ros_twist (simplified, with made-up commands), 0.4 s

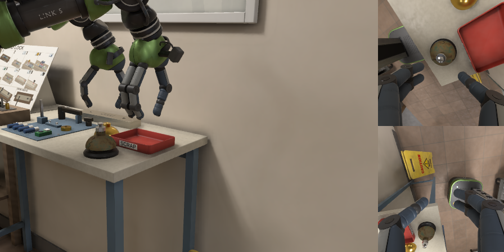R 458 -359 1055, -7 -2 -100, -98 -16 7, 45, tips 0 -31 146, 12 30 146, -12 30 146. L 506 -104 1027, -10 4 -99, 92 -37 -11, 60, tips 0 39 146, 12 -38 147, -12 -38 147. Base. Camera 43 -918 1196, 67 70 -24, 73 -69 4

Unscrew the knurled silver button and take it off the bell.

right_twist: {linear: {x: -0.002, y: -0.005, z: -0.001}, angular: {x: 0.00, y: 0.00, z: 0.00}}
right_gripper: {position: 0.045}
right_thumb: {thumb_x: 0.000, thumb_y: 0.000, thumb_z: 0.000}
right_index: {index_x: 0.000, index_y: 0.000, index_z: 0.000}
right_middle: {middle_x: 0.000, middle_y: 0.000, middle_z: 0.000}
left_twist: {linear: {x: -0.002, y: -0.005, z: 0.000}, angular: {x: 0.00, y: 0.00, z: 0.00}}
left_gripper: {position: 0.060}
left_thumb: {thumb_x: 0.000, thumb_y: 0.000, thumb_z: 0.000}
left_index: {index_x: 0.000, index_y: 0.000, index_z: 0.000}
left_middle: {middle_x: 0.000, middle_y: 0.000, middle_z: 0.000}
cmd_vel: {linear: {x: -0.003, y: 0.021}, angular: {z: 0.088}}
